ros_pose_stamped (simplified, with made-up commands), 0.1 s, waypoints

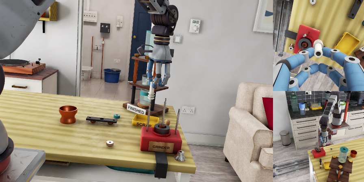R 698 -416 239, 0 -1 -100, 93 36 0, 10, tips 19 -13 146, 18 13 146, -18 6 144, -18 -6 144. Base. Camera -230 -342 454, 96 0 -26, 3 -100 10
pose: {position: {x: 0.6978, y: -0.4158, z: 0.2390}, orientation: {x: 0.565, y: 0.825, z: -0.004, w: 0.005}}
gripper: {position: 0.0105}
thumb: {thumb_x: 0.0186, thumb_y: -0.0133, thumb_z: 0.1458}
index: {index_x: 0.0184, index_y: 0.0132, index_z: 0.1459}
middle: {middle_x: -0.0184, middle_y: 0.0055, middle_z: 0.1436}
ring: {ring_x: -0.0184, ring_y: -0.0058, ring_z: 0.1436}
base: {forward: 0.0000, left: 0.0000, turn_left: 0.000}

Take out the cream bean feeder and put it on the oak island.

pose: {position: {x: 0.7182, y: -0.3964, z: 0.2060}, orientation: {x: 0.513, y: 0.858, z: -0.003, w: 0.005}}
gripper: {position: 0.0000}
thumb: {thumb_x: 0.0186, thumb_y: -0.0016, thumb_z: 0.1408}
index: {index_x: 0.0184, index_y: -0.0034, index_z: 0.1386}
middle: {middle_x: -0.0184, middle_y: -0.0051, middle_z: 0.1382}
ring: {ring_x: -0.0184, ring_y: 0.0049, ring_z: 0.1382}
base: {forward: 0.0001, left: 0.0000, turn_left: 0.000}
